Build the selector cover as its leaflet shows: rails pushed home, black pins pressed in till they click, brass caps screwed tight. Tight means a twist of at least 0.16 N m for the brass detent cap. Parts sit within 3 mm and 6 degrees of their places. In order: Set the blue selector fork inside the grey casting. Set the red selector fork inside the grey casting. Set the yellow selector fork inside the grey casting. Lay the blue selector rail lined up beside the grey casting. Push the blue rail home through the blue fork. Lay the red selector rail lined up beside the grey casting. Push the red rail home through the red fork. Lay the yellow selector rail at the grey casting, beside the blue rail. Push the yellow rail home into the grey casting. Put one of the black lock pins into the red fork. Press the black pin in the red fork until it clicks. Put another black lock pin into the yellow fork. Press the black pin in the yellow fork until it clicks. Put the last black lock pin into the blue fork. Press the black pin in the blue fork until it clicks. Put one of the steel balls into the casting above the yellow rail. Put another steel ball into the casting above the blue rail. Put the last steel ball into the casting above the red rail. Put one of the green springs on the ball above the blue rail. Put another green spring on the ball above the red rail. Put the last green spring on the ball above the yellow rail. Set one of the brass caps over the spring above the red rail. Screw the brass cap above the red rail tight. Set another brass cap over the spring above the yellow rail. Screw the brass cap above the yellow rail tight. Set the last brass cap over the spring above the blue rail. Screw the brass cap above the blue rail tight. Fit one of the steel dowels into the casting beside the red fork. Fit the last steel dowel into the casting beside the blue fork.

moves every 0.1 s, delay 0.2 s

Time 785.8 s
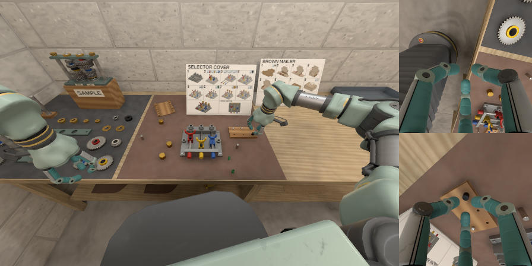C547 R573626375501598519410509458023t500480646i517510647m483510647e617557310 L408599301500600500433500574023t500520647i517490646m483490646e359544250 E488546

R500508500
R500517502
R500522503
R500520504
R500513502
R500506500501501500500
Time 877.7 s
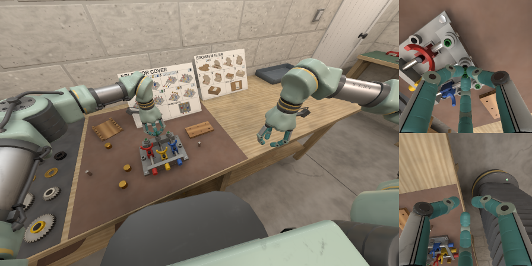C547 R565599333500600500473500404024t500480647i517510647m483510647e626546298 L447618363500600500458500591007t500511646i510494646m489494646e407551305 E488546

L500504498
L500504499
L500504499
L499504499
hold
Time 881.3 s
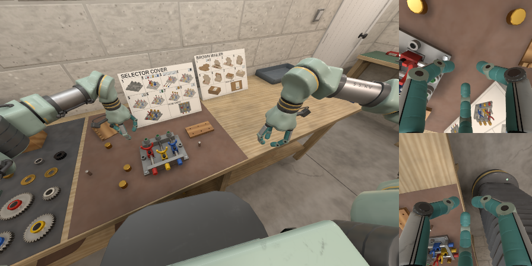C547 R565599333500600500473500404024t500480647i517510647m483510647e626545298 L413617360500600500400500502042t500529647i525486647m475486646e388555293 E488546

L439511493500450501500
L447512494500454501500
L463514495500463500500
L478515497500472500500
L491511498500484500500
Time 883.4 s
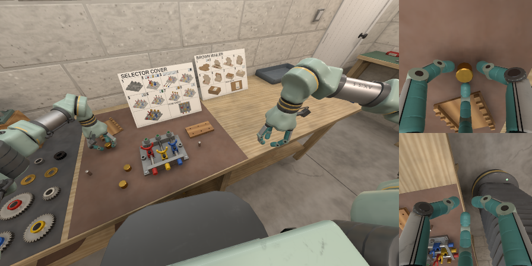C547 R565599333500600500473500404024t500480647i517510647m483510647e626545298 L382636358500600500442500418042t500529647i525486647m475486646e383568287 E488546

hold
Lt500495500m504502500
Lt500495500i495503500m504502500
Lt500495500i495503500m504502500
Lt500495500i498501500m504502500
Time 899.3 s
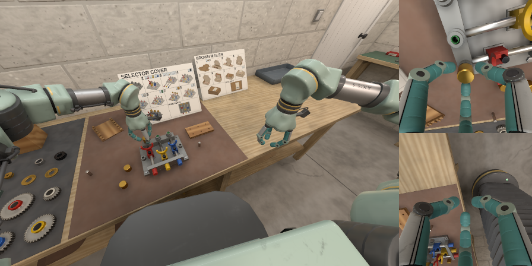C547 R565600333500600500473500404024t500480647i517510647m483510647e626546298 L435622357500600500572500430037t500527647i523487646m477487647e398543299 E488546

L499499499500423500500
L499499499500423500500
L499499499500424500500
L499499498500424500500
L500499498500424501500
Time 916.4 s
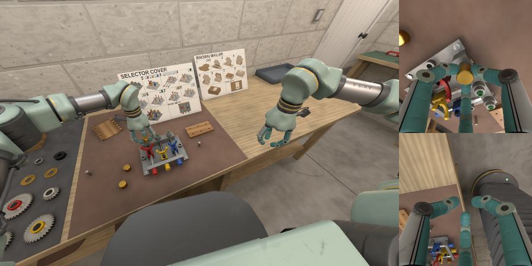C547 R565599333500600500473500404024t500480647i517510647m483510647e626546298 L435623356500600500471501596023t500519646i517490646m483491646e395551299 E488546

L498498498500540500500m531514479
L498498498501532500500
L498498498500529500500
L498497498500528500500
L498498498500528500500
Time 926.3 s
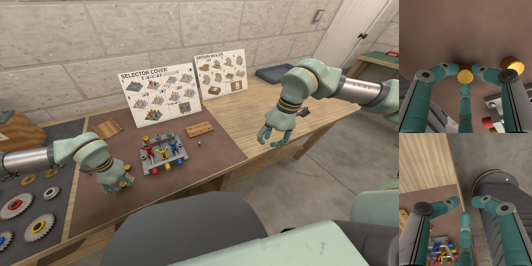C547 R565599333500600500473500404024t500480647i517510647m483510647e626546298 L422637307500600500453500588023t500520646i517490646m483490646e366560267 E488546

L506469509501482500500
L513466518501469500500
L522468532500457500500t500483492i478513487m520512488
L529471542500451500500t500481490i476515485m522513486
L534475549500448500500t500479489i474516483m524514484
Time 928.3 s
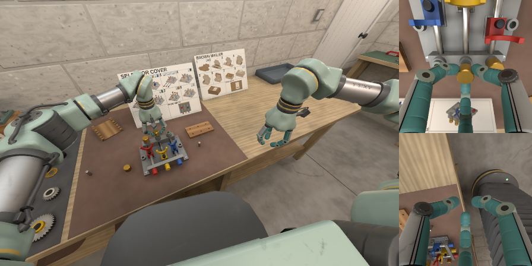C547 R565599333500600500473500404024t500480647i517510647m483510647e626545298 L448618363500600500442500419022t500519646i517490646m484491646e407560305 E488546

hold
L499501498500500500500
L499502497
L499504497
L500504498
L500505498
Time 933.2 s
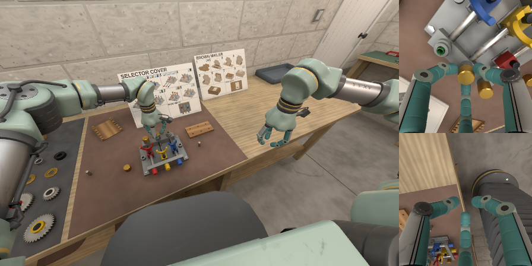C547 R565599333500600500473500404024t500480647i517510647m483510647e626546298 L448622363500600500520500402029t500523646i519488646m480489647e410544306 E488546

L499499498500487500500t500501501i502500500
L499499499500465500500t500502500
L499499499500443500500m499499500
L499499499501430500500t500501500
L499498499501425500500
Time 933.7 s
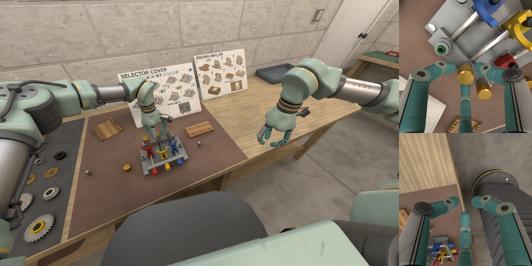C547 R565599333500600500473500404024t500480647i517510647m483510647e626545298 L448622362500600500525500403035t500525646i522487647m478487646e410544306 E488546

L499498498500424500500e499510501
L499498498500423500500
L499499498500423500500
L499499499500423500500
L500499499500424500500
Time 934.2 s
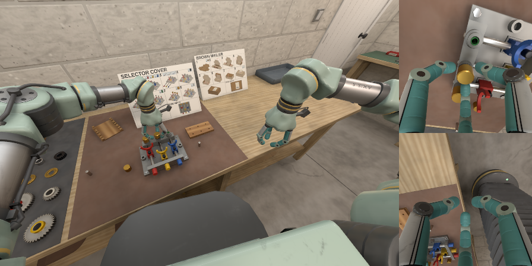C547 R565599333500600500473500404024t500480647i517510647m483510647e626546298 L448622362500600500597500475037t500526646i523487647m477487646e408546306 E488546

L499499499500424500500
L499499498500424501500
L499498498500423501500
L499498498500423500500
L500498499500423500500
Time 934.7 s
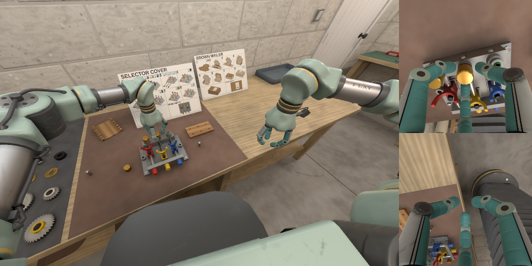C547 R565599333500600500473500404024t500480647i517510647m483510647e626546298 L448622363500600500569500572037t500526646i523487647m477487646e408549305 E488546

L499499499500423500500
L499499499500423500500
L499499498500424501500
L499499498500424501500
L500499498500424501500
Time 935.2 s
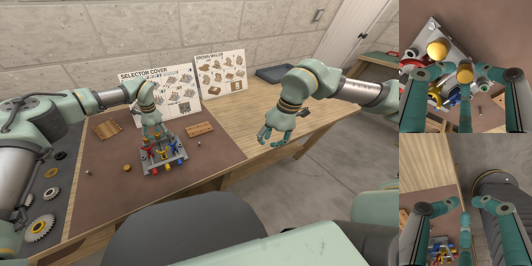C547 R565599333500600500473500404024t500480647i517510647m483510647e626546298 L448622363500600500470500595037t500526646i523487647m477487646e407552305 E488546

Re498500502 L500499498501423500500e501515500
L499499499501423500500
L499499499500423500500
L499499499500424500500
L500498499500424500500t500496500i496503500m503502500
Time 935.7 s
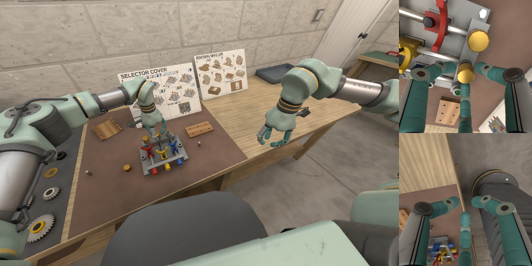C547 R565599333500600500473500404024t500480647i517510647m483510647e626545298 L448622363500600500405500531037t500526646i523487647m477487646e406556305 E488546

L500499498500424500500
L499499498500436500500t500496500i496502500m503502500
L499499498500458500500t500496500i495502500m503502500
Lt500495500i496502500m503502500
Lt500501500i499500500m503502500
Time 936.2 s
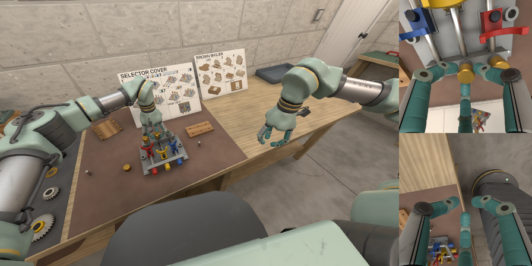C547 R565599333500600500473500404024t500480647i517510647m483510647e626545298 L448622363500600500433500426029t500523646i519489647m480488646e406561305 E488546

Lt500499500i497501499m501501500
Lt500489495i486508493m512507494
Lt500481491i477513486m521512487
Lt500481491i477513486m521513487
hold
Lm520512488
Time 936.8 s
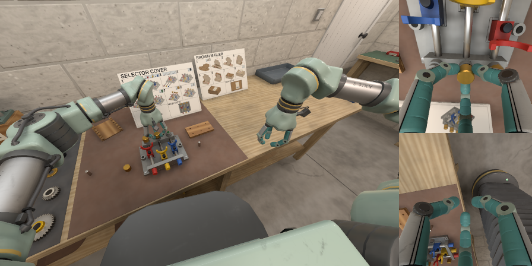C547 R565599333500600500473500404024t500480647i517510647m483510647e626545298 L448622362500600499447500415023t500520646i517491646m483490646e406562305 E488546

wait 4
L499497499
hold
hold
L499497499501524500500
L499497499501547500500
L499497499501568500500
L499497499500574500500
L499497499500576500500t500480490i475515484m523513485
L500497499500577500500t500478488i473517481m526515482
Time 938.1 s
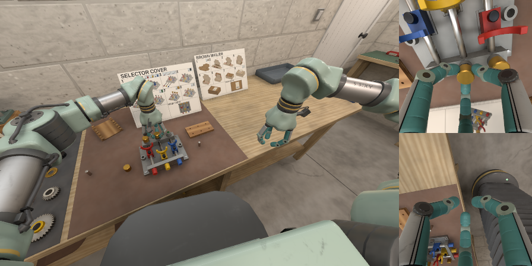C547 R565599333500600500473500404024t500480647i517510647m483510647e626545298 L448622362500600500425500434023t500520646i516490646m483490646e406560305 E488546

L500497499500577499500t500476486i470518478m529517480
L500497499500577499500
L500497499500577499500
L500497499501577500500m528516480
L500497498501577500500t500479489i473517481m526515483
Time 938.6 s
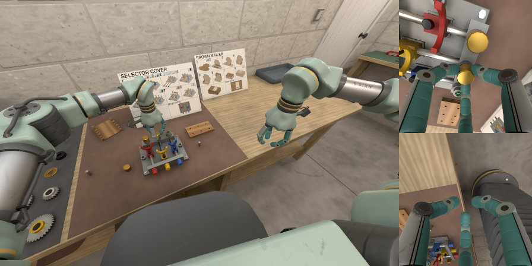C547 R565599333500600500473500404024t500480647i517510647m483510647e626545298 L448622362500600499410500543022t500519646i516490646m483490646e407554305 E488546

L500497498500577499500t500477487i471519478m528517480
L500497498500577499500
L500497498500577499500t500478488i473517481m526515482
L500497498500577500500i472517480m527516482
L500497498500577500500t500476487i470518478m528516480
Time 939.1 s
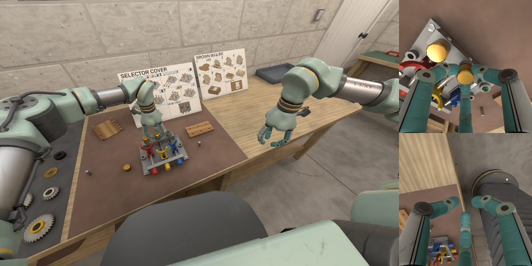C547 R565599333500600500473500404024t500480647i517510647m483510647e626545297 L448622362500600500494500600022t500519646i516490646m483490646e407550305 E488546

L500497498500577500500t500479489i473517481m526515483
L500497498500577499500t500478488i472518480m527516482
L499497498500577499500t500480490i474516483m525514484
L499497498500577499500t500478488i472518480m527516481
L499497498500577500500t500476487i470518478m529517480
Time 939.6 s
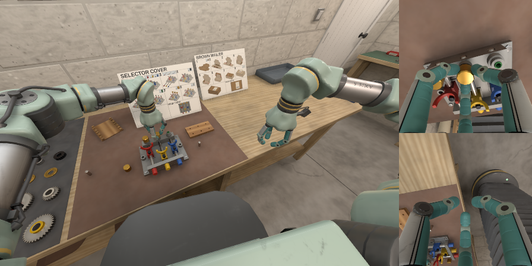C547 R565599333500600500473500404024t500480647i517510647m483510647e626545297 L448622362500600500578501562022t500519646i516490646m483490646e408547305 E488546

L499497498500577500500
L499497498500576500500t500479488i473517481m526515482
L499497498500576499500t500484492i479514487m520512488
L499497498500577499500t500494498i492505497m507504497
L499497498500573499500t500501500i501500500m499500500
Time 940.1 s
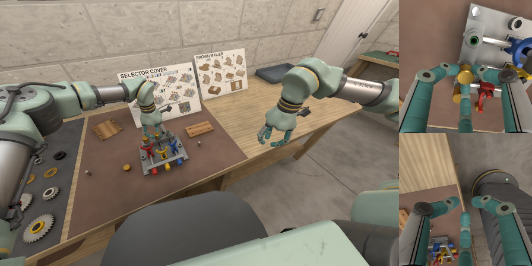C547 R565599333500600500473500404024t500480647i517510647m483510647e626545297 L448622362500600500592500462022t500519646i516490646m483490646e409545305 E488546

L499497498500553500500t500502500i502499500m499499500
L499498498500530500500t500503499i503499499m498498499
Lt500503499i503499499m497498499
hold
Lt500502500i503498500m498499500
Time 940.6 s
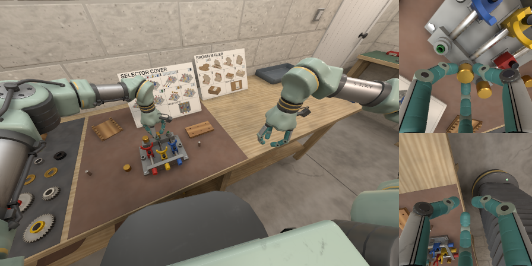C547 R565599333500600500473500404024t500480647i517510647m483510647e626545298 L448621362500600500520500402028t500522646i519489647m481489646e409543305 E488546

Lt500502501m499499501
L499499499500487500500
L499499499500465500500m499499501
L499499499500443500500
L499499498500430501500e500509501
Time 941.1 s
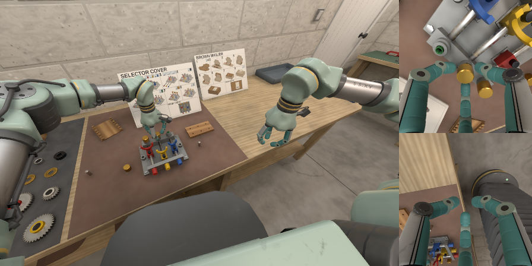C547 R565599333500600500473500404024t500480647i517510647m483510647e626545298 L448622362500600500523500403036t500526646i522487646m478487646e409543305 E488546

L499499498500425501500
L499499498500424501500
L499499499501423500500
L499499499501423500500
L499498499501423500500
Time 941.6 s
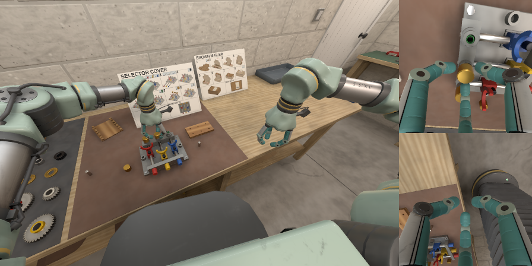C547 R565599333500600500473500404024t500480647i517510647m483510647e626545298 L448622362500600499593500463036t500526647i523487646m478487647e409546306 E488546

L500498498500423500500
L500498499500423500500
L500499498500423500500
L499499499500423500500
L499499498500423500500
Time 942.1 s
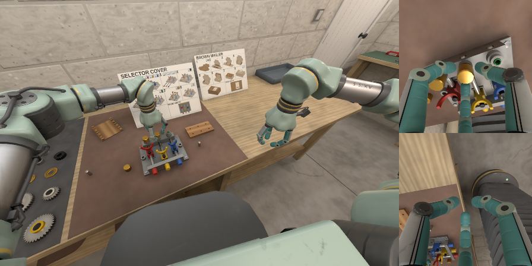C547 R565599333500600500473500404024t500480647i517510647m483510647e626545298 L448622362500600500577500564036t500526647i523487646m477487647e408548305 E488546

L499499499500423500500
L499499498500423500500
L499499498500424501500
L499499498500424500500
L499499499500424501500
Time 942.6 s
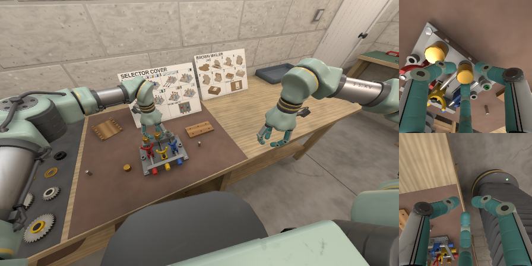C547 R565599333500600500473500404024t500480647i517510647m483510647e626545298 L448622363500600500481500598036t500526647i522487646m477487647e407551305 E488546

L500499499500423500500e501514501
L500499499500423500500
L500499498500423500500
L499498498500423500500
L499499498500423500500
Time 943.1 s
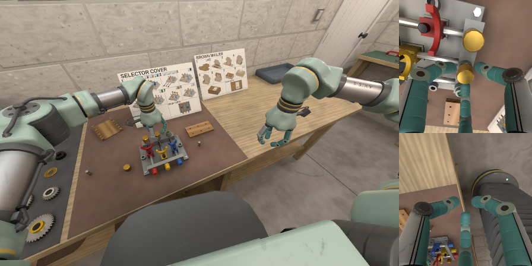C547 R565599333500600500473500404024t500480647i517510647m483510647e626545298 L448622362500600500409500541036t500526647i522487646m477487647e407555305 E488546

L499499498500423500500t500495500i497502500m504503500
L499499499500423500500
L500499499500436500500t500495500i497502500m504503500
L500498499500459500500t500495500i497502500m504502500
Lt500497500i497502500m504502500
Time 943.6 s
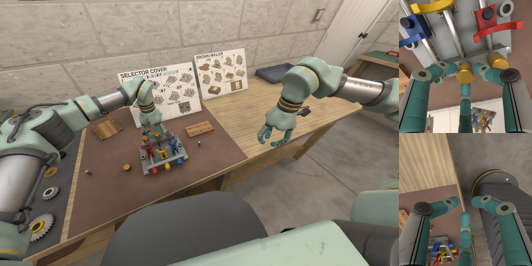C547 R565598333500600500473500404024t500480647i517510647m483510647e626545298 L447621362500600500427500432029t500522647i520488646m480489647e406559305 E488546

Lt500500499i496502500m502501500
Lt500490496i489506495m511507494
Lt500480490i478512487m522514486
L499499499500504500500t500473485i470516479m531518477
L499498499500523500500m530518478
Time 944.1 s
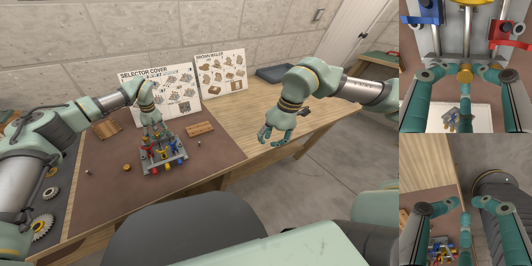C547 R565599333500600500473500404024t500480647i517510647m483510647e626545298 L448621362500600500446500416024t500520647i518490646m483490647e406561305 E488546

L499498499500546500500t500475486i472516480
L499498499501565500500
L499498499501574500500
L499498499500576500500
L499498499500577500500
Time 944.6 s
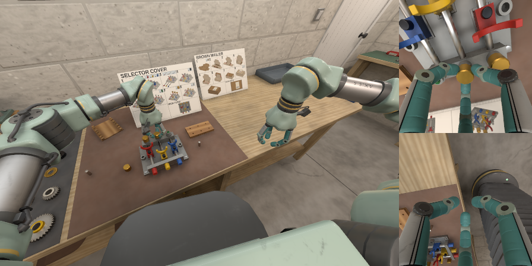C547 R565599333500600500473500404024t500480647i517510647m483510647e626545298 L448622362500600500418500442022t500519646i517490646m483491646e406559305 E488546

L499498499500577500500
L499498499500577499500
L499498498500577499500
L499498498500577499500
L499498498500577500500
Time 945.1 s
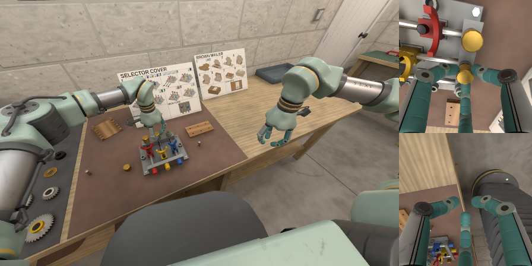C547 R565599333500600500473500404024t500480647i517510647m483510647e626545298 L448622363500600500415500552022t500518646i517489646m483491646e406554305 E488546

L499498498500577500500
L499498498500577500500
L499498498500577500500
L499498499500577500500
L499498499500576500500i474518480m530517478
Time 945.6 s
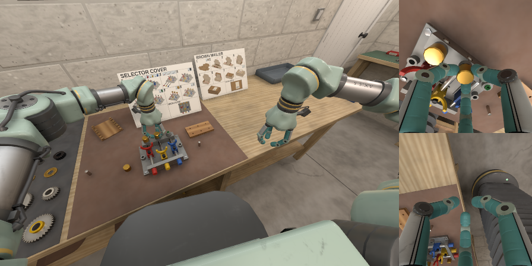C547 R565599333500600500473500404024t500480647i517510647m483510647e626545298 L448622362500600500505500600022t500519646i516489645m483491646e407550305 E488546

L499498499500576499500
L499498499500577499500
L498498499500577499500
L499498499501577500500
L499498499501577500500
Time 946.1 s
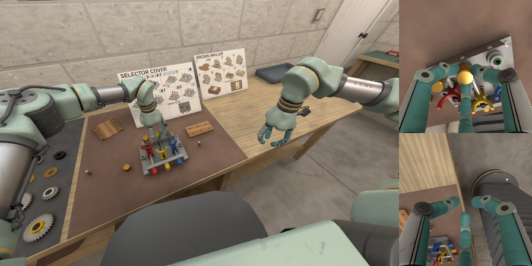C547 R565598333500600500473500404024t500480647i517510647m483510647e626545298 L448622362500600499590500544022t500519646i517490645m483491646e408547305 E488546

L499498499501577500500
L499498499500577500500
L499498499500577500500t500481491i480514487m524513485
L499498499500577500500t500493497i492505496m509505496
L499498499500573500500t500501500i500499500m499500500
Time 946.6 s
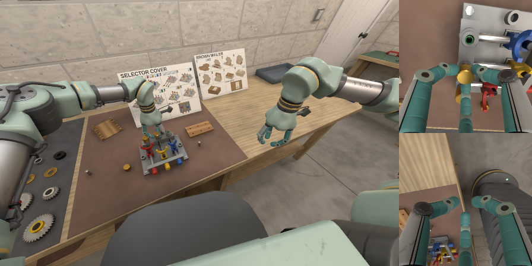C547 R565598333500600500473500404024t500480647i517510647m483510647e626545298 L448622362500600500588500452022t500519646i517490645m483491646e409545306 E488546

L499498499500554500500t500502500i501499500m498499500
Lt500502500i503499500m498498500
Lt500503500i503499500m497498500
Lt500503499i503499500
Lt500502499i501499500m498499500
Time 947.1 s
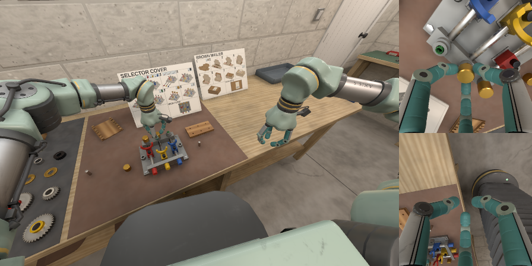C547 R565599333500600500473500404024t500480647i517510647m483510647e626545298 L448622363499600500518500402029t500523647i519488646m480490646e410543306 E488546

Lt500502500i501500500m499498500
Li501500500
Li502499501m499499500
L500500498
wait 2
L499499498
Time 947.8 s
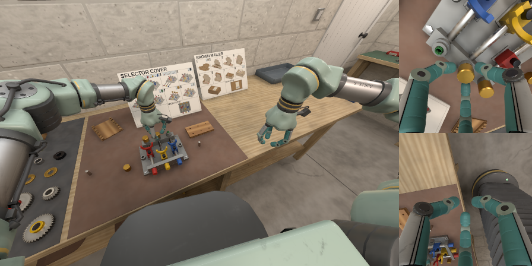C547 R565599333500600500473500404024t500480647i517510647m483510647e626545298 L448622362499600500517500401036t500526646i522487647m477487647e410543306 E488546

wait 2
L499499498501477500500
L499499499501453500500
L499499499501433500500
L499498499500426500500
L499498498500424500500e499510501
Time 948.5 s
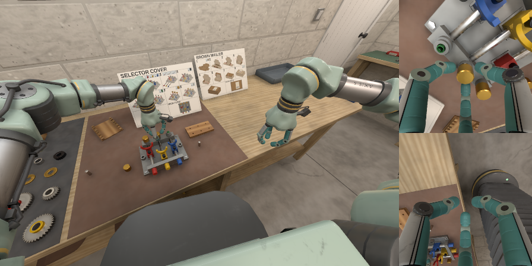C547 R565599333500600500473500404024t500480647i517510647m483510647e626545298 L448622362499600500535500406036t500526646i523487647m477487647e409543306 E488546

L500499498500423500500m499500500
L499500498500423500500
L499500498501423500500
L499499498501423500500
L500498499501423500500
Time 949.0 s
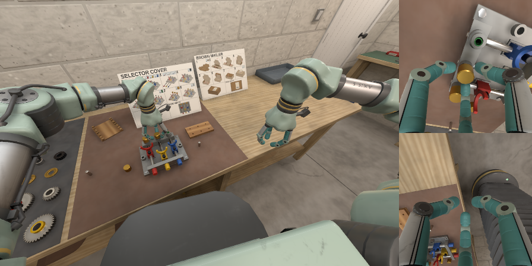C547 R565599333500600500473500404024t500480647i517510647m483510647e626545298 L448623362500600500599500483036t500526647i523487647m477487646e409547306 E488546

L500498499500423500500
L500499499500423500500
L499499498500423500500
L499499498500423500500
L499498498500423500500
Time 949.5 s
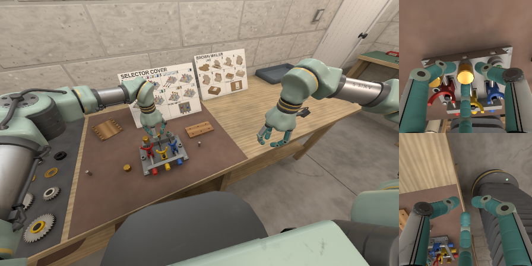C547 R565599333500600500473500404024t500480647i517510647m483510647e626545298 L448623362500600500562500578036t500526647i522487647m477487646e408549305 E488546

L499499498500423500500
L499500498500423500500
L499499498500423500500
L500499498500423500500
L500499498500423500500
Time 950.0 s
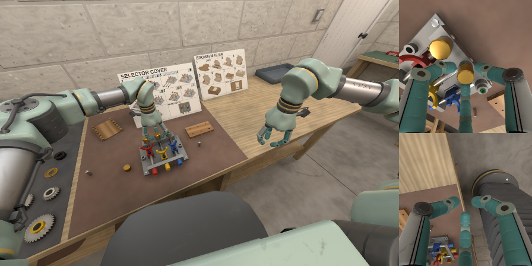C547 R565599333500600500473500404024t500480647i517510647m483510647e626545298 L448623362500600500461500592036t500526647i522487647m477487646e407552305 E488546

L500499499500423501500
L499499499500423500500
L499499499500423500500
L499499498500424500500t500496500i496502500m503502500e502516501
L499498498500424500500t500495500i496503500m504502500
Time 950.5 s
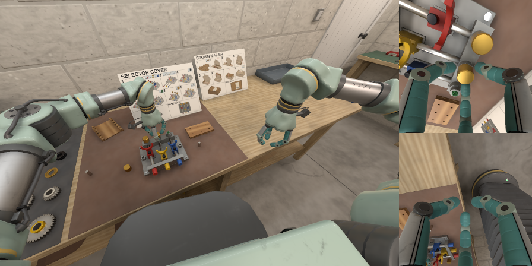C547 R565599333500600500473500404024t500480647i517510647m483510647e626545298 L448623362500600500401500510036t500526647i523487647m477487646e406556305 E488546

L499499498500427500500t500495500i495503500m504502500
L499498499500447500500t500495500i495503500m504502500
L500499499500470500500t500495500i495503500m504502500
Lt500499500i498501499m501500500
Lt500491496i486507493m512508494
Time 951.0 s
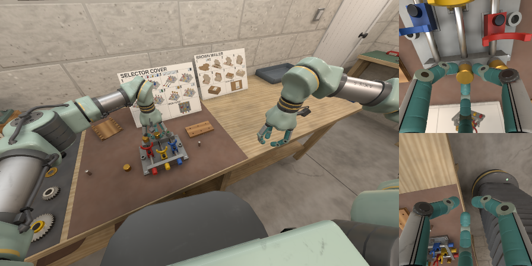C547 R565598333500600500473500404024t500480647i517510647m483510647e626545298 L448622362500600500438500421027t500521647i519489647m481489647e406561305 E488546

Lt500481489i475513484m523514485
L499499499t500474485i468517477m530518478
Lt500478488i471514481m527516482
L499498499501504500500t500476486i469516478m529517479
L499498499500523500500t500479488i472514481m526516482
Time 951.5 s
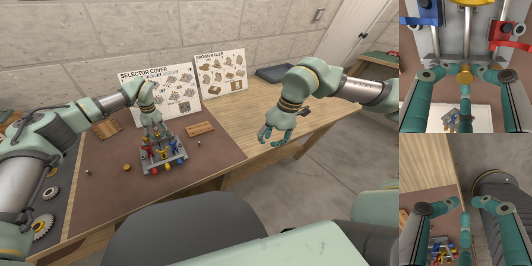C547 R565598333500600500473500404024t500480647i517510647m483510647e626545298 L448622362500600500446500416022t500519646i517491646m483490646e406561305 E488546

L499498499500547500500t500482490i476512485m522513486
L500498499500565500500t500480489i473513483m525515484
L500498499500574500500t500478488i470515480m528516481
L500498499500576500500t500480489i473514483m525515484
L500498499500577499500t500477488i471515480m528516481
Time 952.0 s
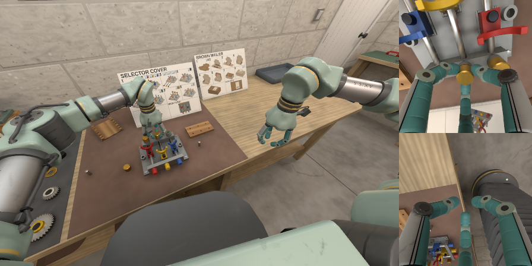C547 R565598333500600500473500404024t500480647i517510647m483510647e626545298 L448622362500600500418500443022t500519646i517491646m482490646e406559305 E488546

L500498498500577499500t500476486i470516478m530516479
L500498498500577499500
L501498498500577499500i470516479
L501498498500577500500
L501498497500577500500
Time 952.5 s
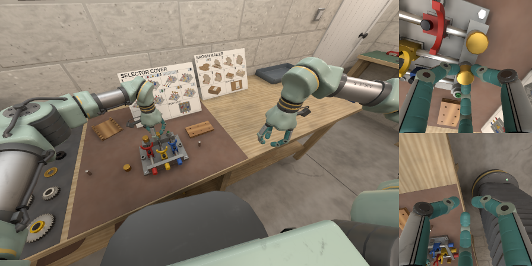C547 R565599333500600500473500404024t500480647i517510647m483510647e626545298 L448622362500600500410500543022t500518646i516491646m482491646e407554305 E488546

L500498497500577500500
L500498497500577499500
L500498497500577499500
L500498497500577499500
L500498497500577500500
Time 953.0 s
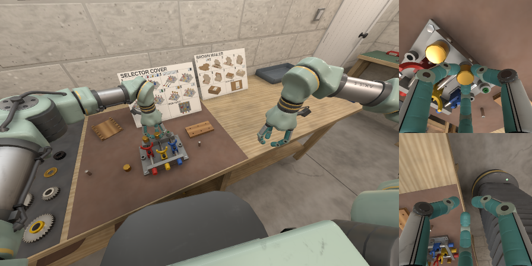C547 R565599333500600500473500404024t500480647i517510647m483510647e626545297 L448622362500600500494500600022t500518646i517491646m482490646e408550305 E488546

L499498497500577500500
L499498497500576500500
L499498497500576500500
L499498497500577500500
L498498497499577500500
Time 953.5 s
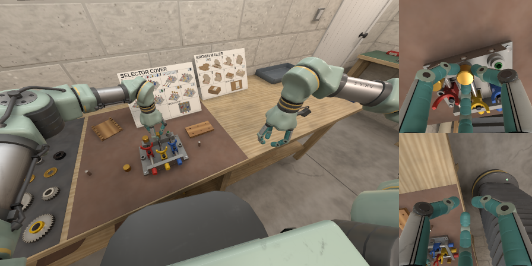C547 R565599333500600500473500404024t500480647i517510647m483510647e626545297 L448622362500600500585500553022t500518646i517491646m482490646e408547305 E488546

L498498497499577500500
L498498498499577500500
L498498498500577500500t500482491i476512486m524513486
L498498498500577500500t500494497i491505496m509505496
L498498499500573499500t500501500i501501500m500499500
